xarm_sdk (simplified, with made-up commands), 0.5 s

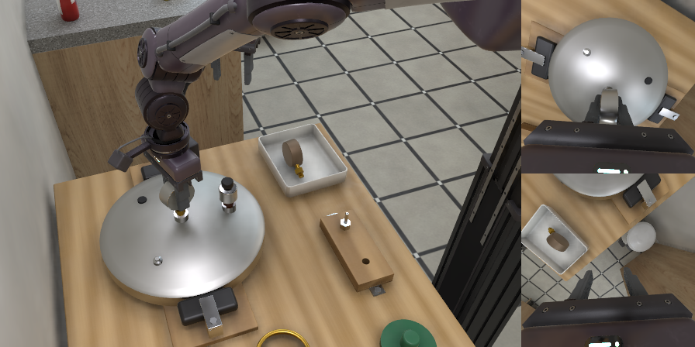R 423 -287 171, 0 0 -100, 94 -34 0, 56. L 533 4 118, 0 0 -100, 56 -83 0, 23. Base. Camera 437 628 779, -6 -71 -70, -100 8 0
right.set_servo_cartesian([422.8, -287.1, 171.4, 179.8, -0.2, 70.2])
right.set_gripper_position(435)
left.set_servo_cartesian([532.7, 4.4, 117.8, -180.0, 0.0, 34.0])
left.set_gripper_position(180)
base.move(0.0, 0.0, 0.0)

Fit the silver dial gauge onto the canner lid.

right.set_servo_cartesian([423.3, -287.5, 171.1, 179.9, -0.2, 70.2])
left.set_servo_cartesian([533.0, 4.6, 115.4, -179.9, 0.0, 34.0])
left.set_gripper_position(543)
